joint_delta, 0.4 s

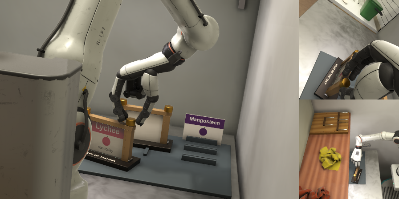R joints 23 19 102 17 85 -143, 561 -64 153, 3 4 -100, 23 97 4, 28, tips 21 41 176, 33 91 178, 9 92 178, -14 57 94, -30 56 84. Torso joints 555. Base. Camera -702 -246 563, 96 11 -27, 14 -98 12

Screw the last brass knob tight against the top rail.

R480570403377651352489t500506500i500493500m500492500r500500500l500500500 B500500500
